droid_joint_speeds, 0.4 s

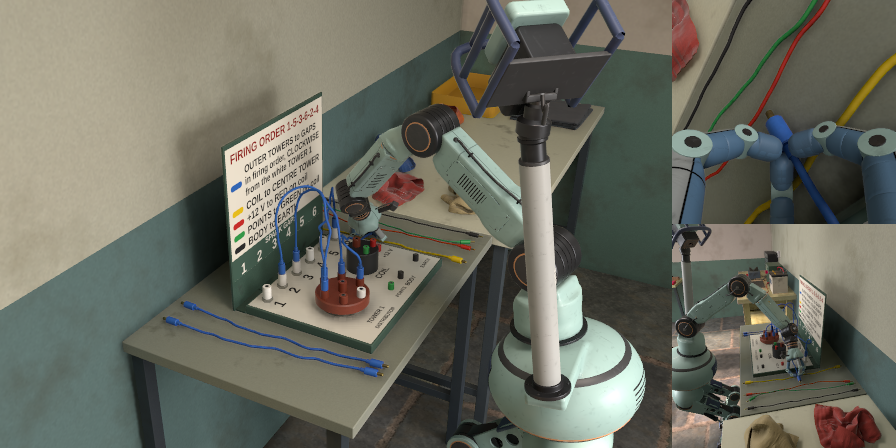R joints 15 39 92 -62 42 -61, 509 -310 18, 5 -67 -74, -9 74 -67, 7, tips 0 -11 131, 12 6 132, -10 3 133. Torso joints 193. Base. Camera -289 1432 1048, 41 -78 -47, -88 -47 0

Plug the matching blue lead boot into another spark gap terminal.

[0.01, -0.09, 0.00, 0.08, 0.04, -0.11, 1.00, 0.000, 0.007, -0.004, -0.008, -0.005, -0.007, 0.004, -0.002, -0.005, 0.000, 0.000, 0.000, 0.000]
